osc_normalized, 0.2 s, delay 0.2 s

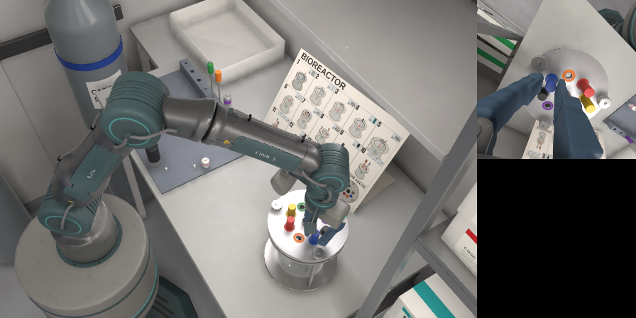R 299 -507 227, 0 1 -100, 10 99 1, 25. Base. Camera -248 -668 1223, 50 34 -80, 56 -83 0

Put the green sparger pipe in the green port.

[0.138, 0.220, 0.079, 0.000, 0.000, -0.143, 0.45, 0.000, 0.000, 0.000]
